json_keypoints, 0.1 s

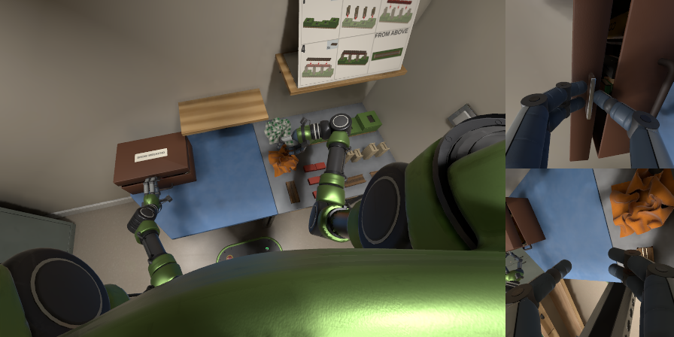R 489 -258 251, 13 48 -87, -22 -84 -50, 46, tips 0 -32 145, 12 31 147, -12 31 147. L 522 340 145, 98 -1 -22, -22 0 -98, 7, tips 0 12 144, 12 -12 145, -12 -13 146. Base. Camera 91 -15 1027, 40 -10 -91, -24 -97 0
{"right": {"points": [473.4, -315.2, 355.2, 496.3, -229.8, 267.5, 481.6, -285.6, 234.5], "thumb": [0.0, -32.1, 145.3], "index": [11.5, 31.5, 146.9], "middle": [-11.5, 31.4, 146.9]}, "left": {"points": [404.8, 341.7, 170.7, 519.0, 340.4, 131.3, 524.9, 340.5, 158.1], "thumb": [0.0, 12.3, 144.2], "index": [11.5, -11.6, 145.0], "middle": [-11.5, -12.8, 145.5]}, "base": [0.0, 0.0, 0.000]}

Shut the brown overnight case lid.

{"right": {"points": [473.3, -315.0, 355.2, 496.4, -229.4, 267.7, 481.5, -285.6, 234.4], "thumb": [0.0, -31.5, 145.3], "index": [11.5, 31.0, 146.9], "middle": [-11.5, 31.0, 146.9]}, "left": {"points": [404.5, 340.8, 168.2, 518.9, 339.5, 129.7, 524.4, 339.6, 154.5], "thumb": [0.0, 10.3, 143.2], "index": [11.5, -12.0, 145.1], "middle": [-11.5, -12.9, 145.5]}}
